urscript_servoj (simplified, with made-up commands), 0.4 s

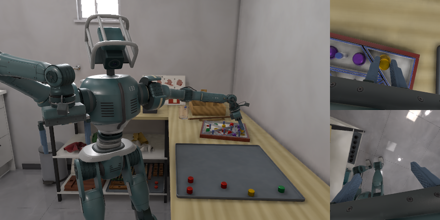R joints -21 128 34 112 -55 83 -141, 382 -291 291, 0 0 -100, 0 -100 0, 110. L joints 120 114 -115 53 -94 61 -16, 167 844 64, 31 29 -91, 69 -73 0, 23. Torso joints 440. Base. Camera 1091 -431 583, -79 55 -26, 57 82 1
right: servoj([-0.3715, 2.2403, 0.5938, 1.9614, -0.9515, 1.4492, -2.4676])
right: rq_move(0)
left: servoj([2.0859, 1.9818, -2.0110, 0.9223, -1.6337, 1.0609, -0.2830])
left: rq_move(201)
set_torso([0.440])
set_base([0.000, 0.000, 0.0000])

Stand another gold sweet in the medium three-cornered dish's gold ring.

left: servoj([2.1201, 1.9567, -2.0768, 0.8781, -1.6051, 1.0331, -0.2993])
left: rq_move(204)
set_base([0.000, 0.000, 0.0001])
